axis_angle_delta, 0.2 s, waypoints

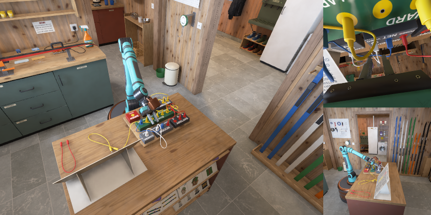R 656 109 114, 81 31 -50, -36 93 0, 28. Base. Camera 1442 -65 979, -71 20 -67, 23 97 4

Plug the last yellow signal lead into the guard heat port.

position: 0.0 -0.8 6.6; rotation: -0.12 0.35 0.93 4.1; gripper: 3.5
base: 0.0 0.0 0.0
